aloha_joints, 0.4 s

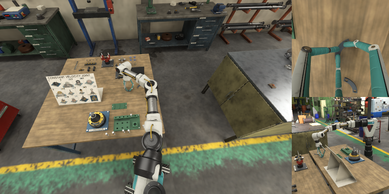R joints 84 81 -86 57 103 -88 71, 424 -753 12, 2 21 -98, -9 -97 -21, 22, tips 0 -9 193, 22 4 197, -22 4 197. Torso joints 313. Base. Head -76 56. Camera 49 -81 986, 13 -54 -83, -97 -24 0
[1.470, 1.410, -1.500, 1.003, 1.792, -1.539, 1.241, 0.13, 0.000, -0.009, 0.193, 0.022, 0.004, 0.197, -0.022, 0.004, 0.197, 0.313, 0.000, 0.000, 0.000, -1.325, 0.977]

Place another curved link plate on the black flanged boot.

[1.468, 1.408, -1.501, 0.997, 1.796, -1.538, 1.236, 0.19, 0.000, -0.023, 0.200, 0.020, 0.013, 0.201, -0.020, 0.013, 0.201, 0.313, 0.000, 0.000, 0.000, -1.325, 0.977]
